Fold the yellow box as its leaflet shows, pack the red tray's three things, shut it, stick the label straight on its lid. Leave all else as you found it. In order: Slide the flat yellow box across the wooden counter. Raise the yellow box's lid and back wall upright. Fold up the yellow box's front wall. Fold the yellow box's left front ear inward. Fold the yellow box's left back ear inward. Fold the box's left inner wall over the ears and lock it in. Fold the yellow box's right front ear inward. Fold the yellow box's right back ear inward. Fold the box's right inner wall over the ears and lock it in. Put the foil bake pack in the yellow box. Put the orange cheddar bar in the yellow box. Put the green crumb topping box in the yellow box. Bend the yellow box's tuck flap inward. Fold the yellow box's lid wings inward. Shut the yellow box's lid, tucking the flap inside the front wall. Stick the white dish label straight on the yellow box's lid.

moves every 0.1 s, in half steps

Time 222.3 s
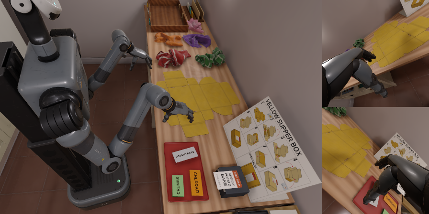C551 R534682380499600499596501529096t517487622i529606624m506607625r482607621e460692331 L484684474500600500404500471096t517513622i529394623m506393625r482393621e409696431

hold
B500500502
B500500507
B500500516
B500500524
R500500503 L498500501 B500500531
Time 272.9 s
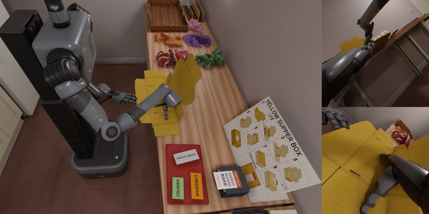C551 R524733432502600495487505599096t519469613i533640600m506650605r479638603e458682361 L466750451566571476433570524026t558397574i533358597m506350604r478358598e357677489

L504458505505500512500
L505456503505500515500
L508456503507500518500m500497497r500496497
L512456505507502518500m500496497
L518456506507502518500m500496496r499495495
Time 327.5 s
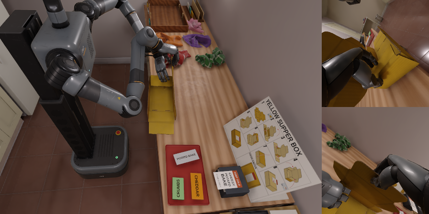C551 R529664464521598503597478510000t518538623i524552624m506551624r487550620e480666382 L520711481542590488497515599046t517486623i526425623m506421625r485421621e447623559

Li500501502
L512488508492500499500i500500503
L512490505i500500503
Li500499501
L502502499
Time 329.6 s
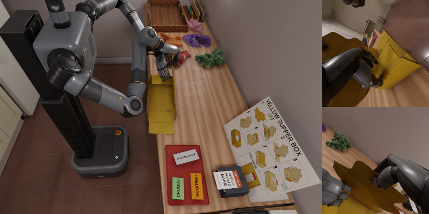C551 R530664463521598502597479510000t518538623i524552624m506550624r487550620e481666382 L521709481542589484497519598049t517486623i527420625m506421625r485421621e445623560

L501508504490502501500
L502516511477504501500i500501500
L502520517473504502500
L500518518473504502500
L502512511483502502500
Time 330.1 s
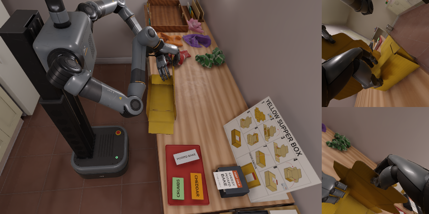C551 R530664464521598502597479510000t518538623i524552624m506550624r487550620e481666382 L521712484539585465500538592049t517486623i527420625m506421625r485421621e442631561

L501506504i500502500
hold
L500502500
Rt503528487m500491495 Li500503499
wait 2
L500502500i500504500
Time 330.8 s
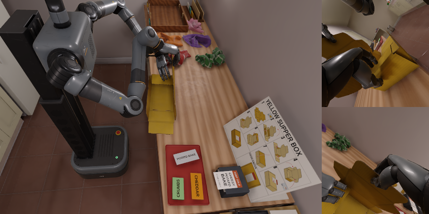C551 R530664464521598503597479510000t517538623i524552624m506551624r487550620e481666382 L521712484539585464499539592049t517486623i527420624m506421625r485421621e442633560

L500508497511502498500
L500512494524502497500
L499516493531502497500
L500518494533502498500
L502518493533500501500
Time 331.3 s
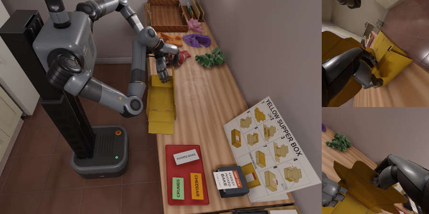C551 R530664464521598502597479510000t517538623i524552624m506551624r487550620e481666382 L521716483541590484502517599047t517486623i526423624m506421625r485421621e446628559

L502520493533500501500
L502524493531500499500
L502526496531500499500
L501520502521500500500i500501500
L503506500508500501500i500500501
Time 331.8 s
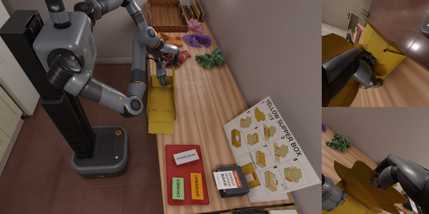C551 R531664463521598503597479510000t517538623i524552624m506551624r487550620e481666382 L521721483542591505502493600047t517486623i526423624m506421625r485421621e457618552

Li500499501
hold
L501502502t500498500i500501500m500502500r500502500
L503504503502500499500t500495500m500505500r500505500
L504506505503500497500
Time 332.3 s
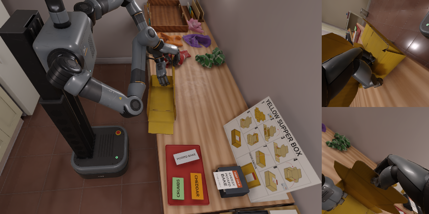C551 R530664464521598503597479510000t517538623i524552624m506551624r487550620e481666382 L521721483542591506502492600043t517483623i526423625m506424625r485424621e458617552

L504508505505500496500t500495500m500505500r500505500
L502508506505500496500t500496500m500505500r500505500
L502508506504500499500m500505500r500505500
L504508507504500499500t500497500m500505500r500505500
L505508506505502496500t500496500m500499500r500505500
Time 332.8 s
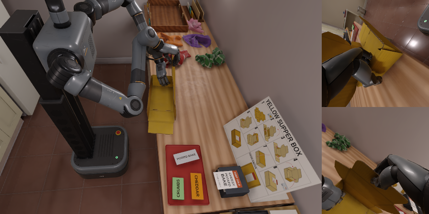C551 R530665464521598503597479510000t517538623i524553624m506550624r487549620e481666382 L522723485544589509502488599035t517478623i526423625m506430625r485431621e458617551

R500502500 L505508506505502496500m500499500r500505500
L504508505505500496500t500496500r500505500
L504508505503500497500t500496500r500505500
L502508506503500497500t500496500r500500499
L504508507505500496500t500496500r500499500
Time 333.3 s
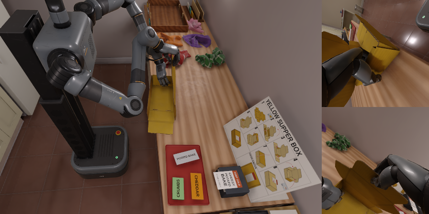C551 R530665464521598502597479510000t517538623i524553624m506550624r487549620e480666382 L523724486548587512502485599030t517472623i526423625m506428625r486435621e459618551

Lt500497500
L503504503501500502500t500497500
L501502502t500497500
Lt500497500
Lt500497500
Lt500497500
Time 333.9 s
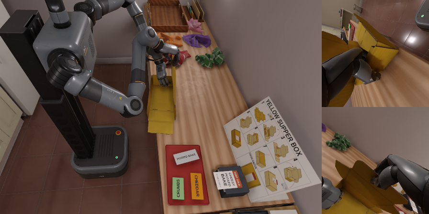C551 R530665464521598502597479510000t517538623i524553624m506550624r487549620e480666382 L523725487548587513503484599025t517467623i526423625m506428625r486433621e459618551

L500502500493500498500t500497500
Rt504528487i499487494m500492496 L500500503487500498500t500497500
L500498506485500497500t500497500
L502498506485500497500t500497500
L504498505485500497500t500497500
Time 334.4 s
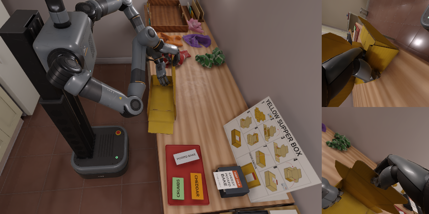C551 R530665464521598502597479510000t517538623i524553624m506551624r487549620e481666382 L523724487549587504503494600022t517463624i526423625m506427625r486432622e452626556

L503496503483500496500t500501500i500502500r500500499
L501496502483500496500t501490496i499508499m500505499r500501499
L501496504485500497500t503479491i499514497m500508498r500503499
L501496504485500497500t503473487i499516496m500510497r500506498
L501494502483500496500t503476489r501507498
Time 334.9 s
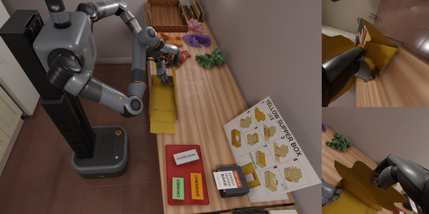C551 R530665464521598502597479510000t517538623i524553624m506551624r487550620e481666382 L524724488551586491503509600008t517457621i525432624m506432624r486432621e444635559

L500494497483500496500m500507497r501507498
L500492497485500495500m500506498
Lr501507498
Lt503479490i500505499
hold
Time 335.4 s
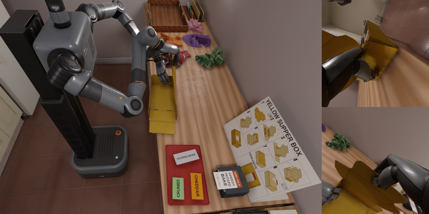C551 R530664464521598502597479510000t517538623i524553624m506551624r487550620e481665382 L524724488552584484502517599005t517456621i525436623m506434624r486433621e440640560

hold
Lr501508498
hold
hold
Lr501508497
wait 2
L502504499499500490500t502484493i500502500m500503499
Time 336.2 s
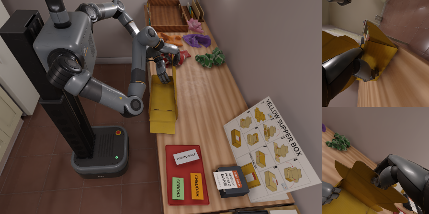C551 R530664463521598502597479510000t517538623i524553624m506551624r487550620e481665382 L524724487553583485502517599005t517456621i525436623m506434624r486433621e441640560

L502510499503498485500t502487495i500499500m500502499r500507498
L500512500502498487500t501490496i501498500
L498514501t501492497m500501499
L498520501t500494498i501498501r500506498
L498522501t500495499i500501500m500501500
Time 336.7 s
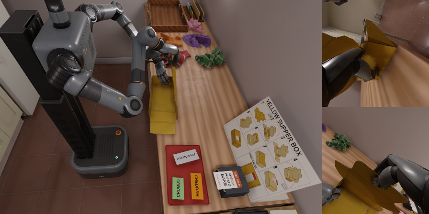C551 R530665463521598502597479510000t517538623i524553624m506551624r487550620e480666382 L525725487557581486502515599007t517457622i525433624m506434624r486433622e439643560

L500522503t500496499i500501500m500501500
hold
Lt501493498r500503499
Lm500502500
L500522503
L500526503
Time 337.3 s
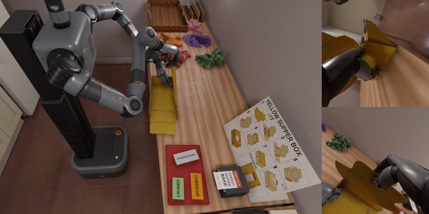C551 R530665463521598502597479510000t517538623i524553624m506551624r487550620e480666382 L525725487556581486502516599006t517457622i525434624m506433624r486432622e439643559

L498532504r500503499
L498532504
hold
hold
L498526504t500497499m500501500r500502499
L500520503t501500500m500501500r500501500
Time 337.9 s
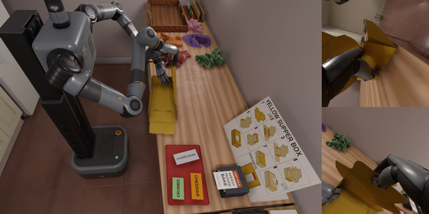C551 R530665463521598502597479510000t517538623i524553624m506551624r487550620e480666382 L525725487556582486502516599006t517456622i525434624m506433625r486432622e439643559

L500514503t500501500i500499500m500499500r500499500
L500508503t500502500i500498500m500498500r500498500
L500502503t500502500i500497500m500497500r500497500
L498500501t500502500i500497500m500497500r500497500
L498500501t500514500i501491500m500492499r499494500
